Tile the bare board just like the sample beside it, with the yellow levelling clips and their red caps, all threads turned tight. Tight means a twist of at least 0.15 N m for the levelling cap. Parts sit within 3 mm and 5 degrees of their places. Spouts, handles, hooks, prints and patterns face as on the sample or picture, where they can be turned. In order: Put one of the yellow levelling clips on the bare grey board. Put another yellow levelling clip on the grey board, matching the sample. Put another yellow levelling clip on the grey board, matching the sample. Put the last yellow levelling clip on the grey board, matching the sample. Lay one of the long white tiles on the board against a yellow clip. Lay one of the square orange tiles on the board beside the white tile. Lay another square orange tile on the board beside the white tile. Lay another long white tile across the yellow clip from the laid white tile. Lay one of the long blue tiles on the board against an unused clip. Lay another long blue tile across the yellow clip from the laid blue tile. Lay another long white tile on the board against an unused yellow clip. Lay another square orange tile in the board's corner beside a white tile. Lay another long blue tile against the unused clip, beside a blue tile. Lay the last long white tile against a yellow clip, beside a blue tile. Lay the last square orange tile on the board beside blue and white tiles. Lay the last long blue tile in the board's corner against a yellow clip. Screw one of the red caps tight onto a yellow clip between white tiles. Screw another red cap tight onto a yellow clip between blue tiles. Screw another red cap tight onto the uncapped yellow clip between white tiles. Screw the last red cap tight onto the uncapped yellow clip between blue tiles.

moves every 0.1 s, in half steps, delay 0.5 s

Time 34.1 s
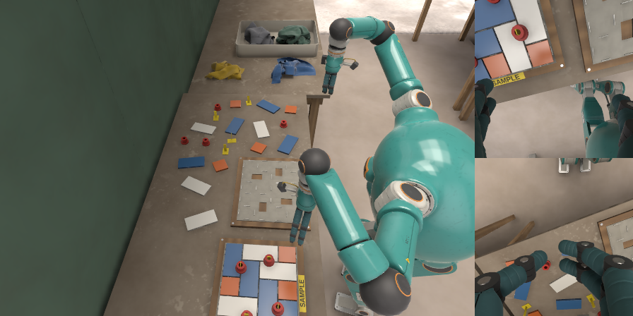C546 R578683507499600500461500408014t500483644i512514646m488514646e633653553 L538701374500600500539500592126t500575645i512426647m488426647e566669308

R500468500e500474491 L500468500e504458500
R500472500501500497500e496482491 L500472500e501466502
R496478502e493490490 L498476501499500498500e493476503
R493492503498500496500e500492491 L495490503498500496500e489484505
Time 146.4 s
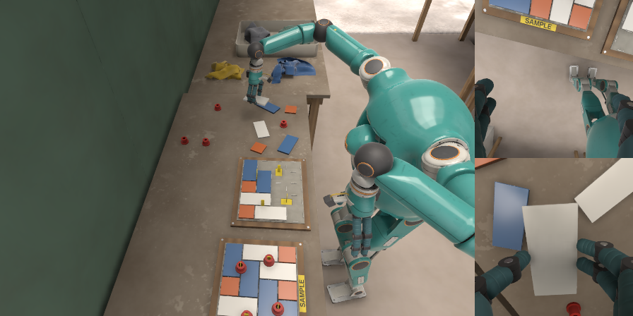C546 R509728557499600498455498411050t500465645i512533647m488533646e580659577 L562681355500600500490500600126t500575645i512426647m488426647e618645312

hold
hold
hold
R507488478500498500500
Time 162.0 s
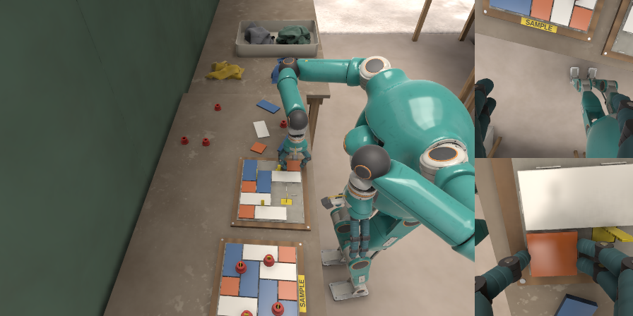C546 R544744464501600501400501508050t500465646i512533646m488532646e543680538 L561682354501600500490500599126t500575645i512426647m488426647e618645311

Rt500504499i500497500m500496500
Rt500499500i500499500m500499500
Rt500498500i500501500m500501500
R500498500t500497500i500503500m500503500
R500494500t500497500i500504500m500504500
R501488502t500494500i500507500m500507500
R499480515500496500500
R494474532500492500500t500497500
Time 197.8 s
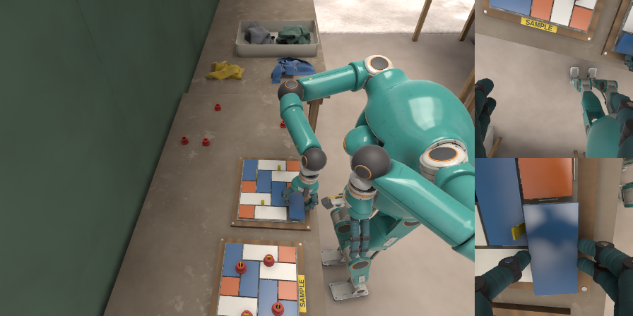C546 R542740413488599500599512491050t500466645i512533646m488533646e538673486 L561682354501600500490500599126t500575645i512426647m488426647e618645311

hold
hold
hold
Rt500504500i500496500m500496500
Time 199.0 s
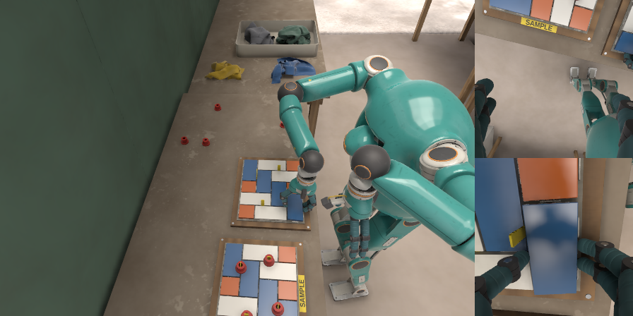C546 R541743413488599500599512491052t500464646i512534647m488534647e538675486 L561682354501600500490500599126t500575645i512426647m488426647e618645311

R499468581501500496500
R499482602501500496500
R500492610
R500500610501500496500
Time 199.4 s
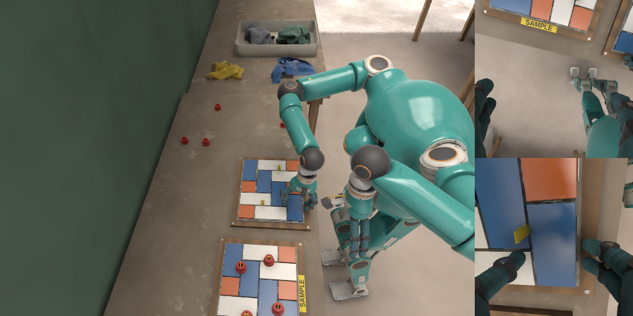C546 R542740413488599500599512491064t500459645i512540647m488540647e538673487 L561682354501600500490500599126t500575645i512426647m488426647e618645311

R500500610501500496500e515490611
R500500610501500496500
R500500610501500496500
R500502610501500496500
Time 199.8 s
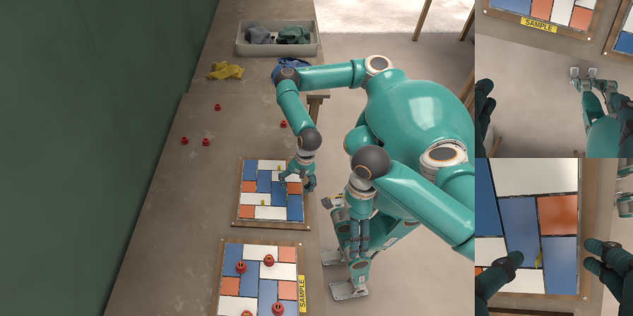C546 R541732429489599500599510491066t500457645i512541647m488541646e536669503 L561682354501600500490500599126t500575645i512426647m488426647e618645311

R500500610
R502500609501500496500
R502500609
R500500610501500496500
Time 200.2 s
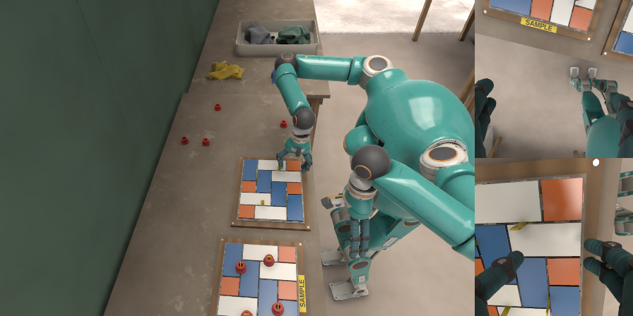C546 R541732453492600500599508491066t500457645i512541647m488541646e539667528 L561682354501600500490500599126t500575645i512426647m488426647e618645311

R500500610
R500500610501500497500
R500502610501500497500
R500504610501500496500
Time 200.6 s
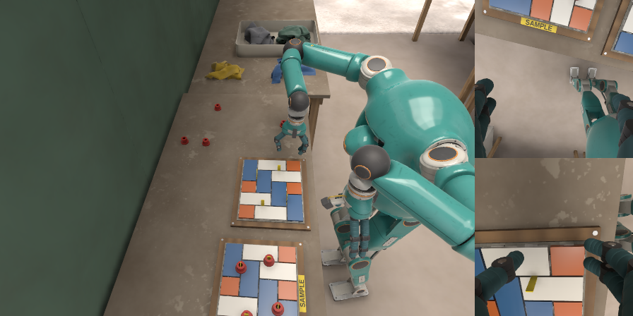C546 R541732477494600499599506491066t500457645i512541647m488541646e550665552 L561682354501600500490500599126t500575645i512426647m488426647e618645311

R499508608501500496500
R501514599
R500520587501500497500
R500526566
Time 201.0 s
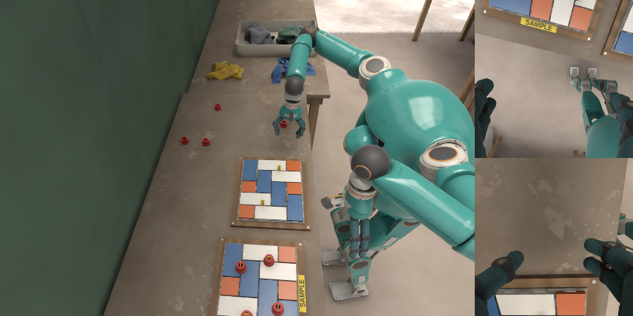C546 R541732501496600500600504492066t500457645i512541647m488541646e569660570 L561682354501600500490500599126t500575645i512426647m488426647e618645311

R500530542
R499520522
hold
hold
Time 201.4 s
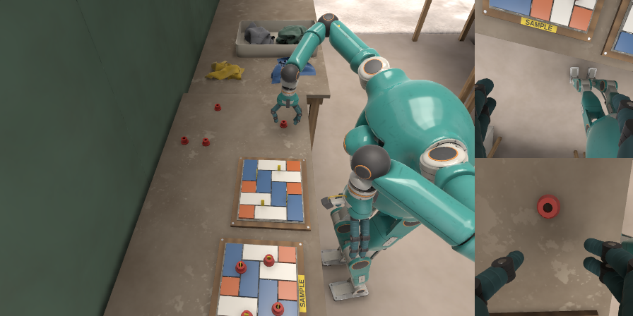C546 R541734524499600500600501492066t500457645i512541647m488541646e587654580 L561682354501600500490500599126t500575645i512426647m488426647e618645311

hold
hold
R497510499499500498500t500504500i500496500m500496500
R495522498t500512500i500488500m500488500
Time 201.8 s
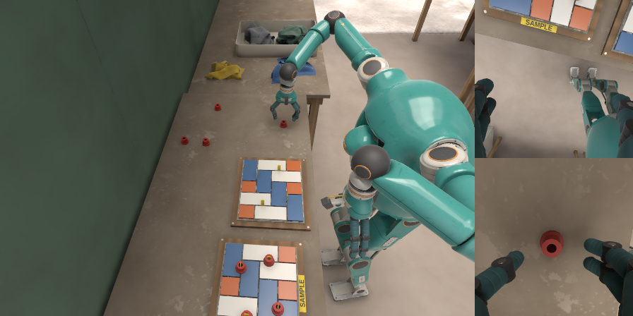C546 R541739534500600500600500492066t500457645i512541647m488541646e593653581 L561682354501600500490500599126t500575645i512426647m488426647e618645311

R495528498t500512500i500488500m500488500
R497526499t500512500i500488500m500488500
R498520501t500502500i500498500m500498500
R500514500t500506499i500496499m500496499
Rt500501500i500499500m500499500e495496498
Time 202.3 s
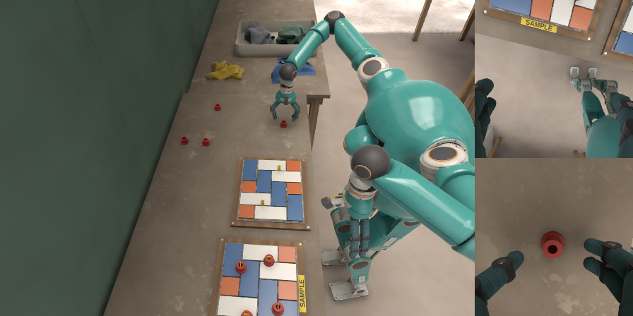C546 R541740534500600500600500492065t500458645i512541647m488541646e592653581 L561682354501600500490500599126t500575645i512426647m488426647e618645311

R500502500t500504499i500497499m500497499
Rt500502500i500498500m500498500
Ri500499500m500499500
Ri500499501m500499501
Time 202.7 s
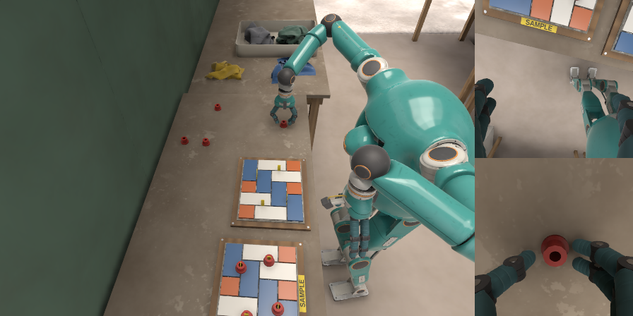C546 R540746534500600500600500492040t500471646i512528647m488528647e590656581 L561682354501600500490500599126t500575645i512426647m488426647e618645311

Rt500504501i500496501m500496501
hold
Rt500505500i500495500m500495500
Rt500506500i500494500m500494500
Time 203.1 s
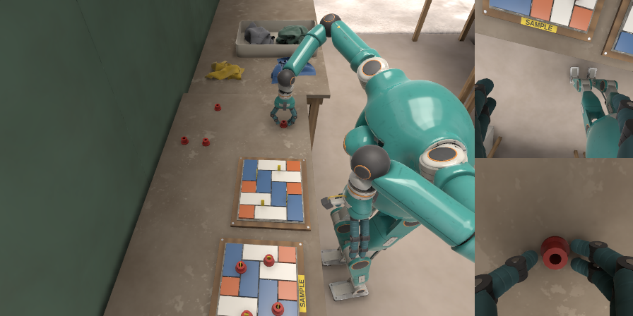C546 R540746534500600500600500492035t500474645i512526646m488526646e589655581 L561682354501600500490500599126t500575645i512426647m488426647e618645311

Rt500506500i500494500m500494500
Rt500505500i500494500m500494500
Rt500500499i500499500m500494500
Rt500506497i500495498m500495498
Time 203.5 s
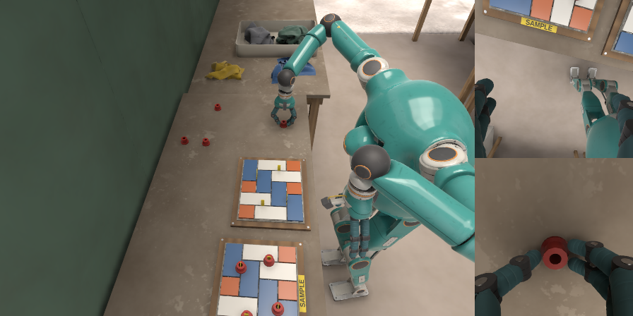C546 R540746534500600500600500492028t500478646i512523647m488523647e589655581 L561682354501600500490500599126t500575645i512426647m488426647e618645311

Rt500513494i500490496m500492496
Rt500515494
Rt500513496
Rm500492497
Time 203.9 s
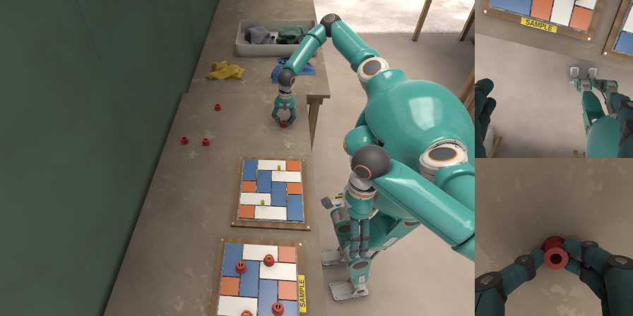C546 R540746534500600500600500492019t500482646i512518648m488518647e589655581 L561682354501600500490500599126t500575645i512426647m488426647e618645311

Rm500491497
Ri500490497
R500498500t500512495m500490497
R500484500t500513495
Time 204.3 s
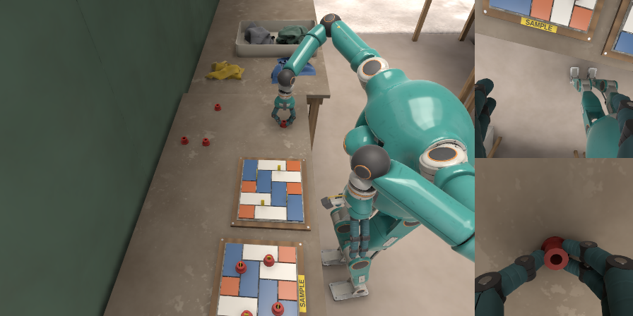C546 R540746534500600500600500492016t500484645i512517647m488517646e589655581 L561682354501600500490500599126t500575645i512426647m488426647e618645311

R499468496i500489496
R498452482501500502500
R496442463501500504500m500489496
R493444437500500506500t500514494
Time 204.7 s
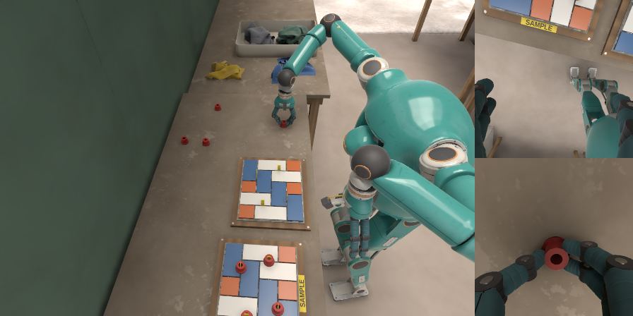C546 R540746534500600500600500492016t500484645i512517647m488517646e589655581 L561682354501600500490500599126t500575645i512426647m488426647e618645311

R489454413500500506500i500488496
R487468401501500504500
R485480397501500504500m500488496
R484490393500500506500t500515494e410520447
